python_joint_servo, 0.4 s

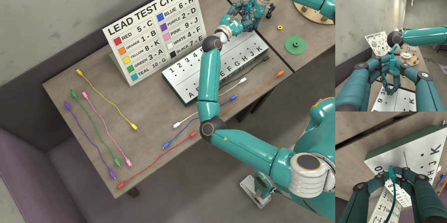R joints 92 33 -70 37 104 -77 -141, 648 -116 82, -1 35 -94, -95 30 13, 3, tips 0 -11 145, 12 12 146, -12 7 146. L joints 72 35 -37 75 117 -40 34, 630 -57 283, 26 -96 -14, -96 -26 0, 8, tips 0 16 144, 12 -10 146, -12 -9 146. Torso joints 455. Base. Camera 176 638 1351, 26 -18 -95, -59 -81 0
right.servo_j([1.602, 0.571, -1.217, 0.654, 1.819, -1.338, -2.468])
right.gripper.move(0.003)
right.move_thumb(0.000, -0.011, 0.145)
right.move_index(0.012, 0.012, 0.146)
right.move_middle(-0.012, 0.007, 0.146)
left.servo_j([1.263, 0.614, -0.654, 1.311, 2.044, -0.706, 0.594])
left.gripper.move(0.008)
left.move_thumb(0.000, 0.016, 0.144)
left.move_index(0.012, -0.010, 0.146)
left.move_middle(-0.012, -0.009, 0.146)
torso.move(0.455)
base.move(0.000, 0.000, 0.000)

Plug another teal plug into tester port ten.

right.servo_j([1.597, 0.564, -1.217, 0.643, 1.817, -1.335, -2.476])
right.gripper.move(0.000)
right.move_thumb(0.000, 0.002, 0.139)
right.move_index(0.012, -0.007, 0.137)
right.move_middle(-0.012, 0.005, 0.145)
left.servo_j([1.264, 0.614, -0.653, 1.309, 2.044, -0.707, 0.594])
left.gripper.move(0.000)
left.move_thumb(0.000, 0.001, 0.138)
left.move_index(0.012, 0.000, 0.142)
left.move_middle(-0.012, 0.001, 0.142)
